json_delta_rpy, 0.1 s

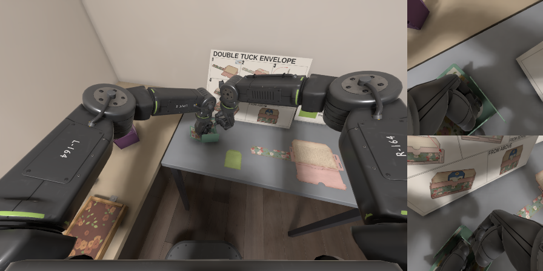R 588 -55 61, 2 65 -76, 13 -76 -64, 0, tips 18 37 67, 15 37 104, 5 36 62, -8 33 56, -19 32 50. L 589 -26 10, 11 -60 -80, 4 -80 60, 0, tips 18 -37 68, 15 -39 104, 5 -36 62, -8 -34 56, -19 -33 50. Base. Head 0 50. Camera 130 -1 534, 64 0 -77, 0 -100 0

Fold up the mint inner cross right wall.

{"right": {"position": {"x": -0.1, "y": 2.1, "z": 3.2}}}
